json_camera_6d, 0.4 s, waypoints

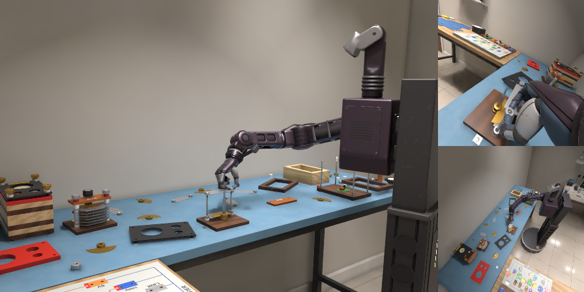R 39 153 1370, 15 98 -13, -78 3 -62, 5, tips 15 24 91, 15 48 92, 5 36 60, -9 33 53, -17 31 49. Base. Camera 455, 1 -99 -15
{"arm": {"position": [0.039, 0.153, 1.370], "rotation": [0.606, -0.197, -0.771, -0.781, 0.033, -0.623], "gripper": 0.005, "thumb": [0.015, 0.024, 0.091], "index": [0.015, 0.048, 0.092], "middle": [0.005, 0.036, 0.060], "ring": [-0.009, 0.033, 0.053], "little": [-0.017, 0.031, 0.049]}, "base": [0.000, 0.000, 0.000]}

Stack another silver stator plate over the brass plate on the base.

{"arm": {"position": [0.039, 0.171, 1.373], "rotation": [0.606, -0.196, -0.771, -0.782, 0.033, -0.623], "gripper": 0.000, "thumb": [0.014, 0.027, 0.089], "index": [0.016, 0.043, 0.089], "middle": [0.005, 0.036, 0.059], "ring": [-0.009, 0.034, 0.054], "little": [-0.016, 0.031, 0.049]}, "base": [0.000, 0.000, 0.000]}
